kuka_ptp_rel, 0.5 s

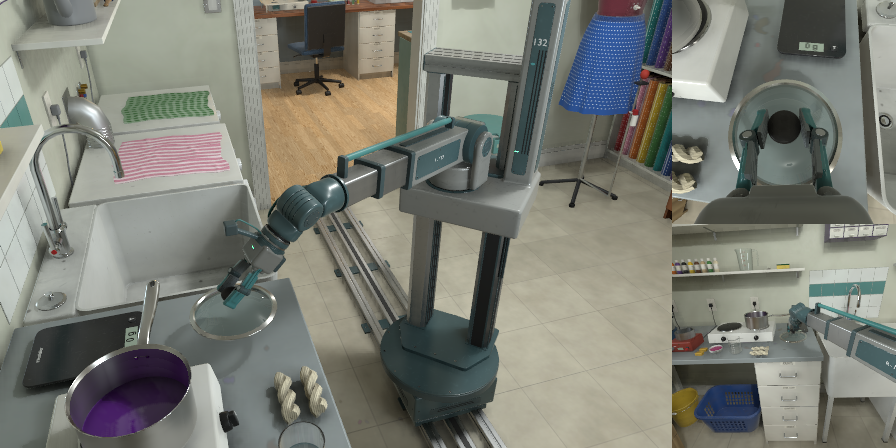R joints 11 95 90 98 -22 -55 -149, 814 -224 112, 58 -43 -70, -59 -80 1, 39. Torso joints 600. Base. Camera 1448 385 780, -75 -42 -51, -48 88 -2

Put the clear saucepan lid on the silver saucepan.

PTP_REL {A1 -1.06, A2 8.97, A3 26.2, A4 25.9, A5 1.09, A6 -8.74, A7 -2.65}
GRIP(27.7)
